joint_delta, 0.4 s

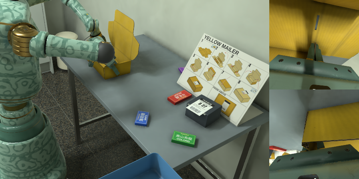R joints 93 28 -107 107 72 -91 113, 541 -114 30, 50 -8 -86, -6 99 -13, 15. L joints 107 25 -124 95 91 -61 94, 565 138 17, 29 -1 -96, 0 100 0, 2. Torso joints 254. Base. Camera -31 -1387 864, 40 73 -56, 89 -46 3

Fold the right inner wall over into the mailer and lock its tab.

R498493497494497494500491 L490496500488503506488498 T499 B500500500
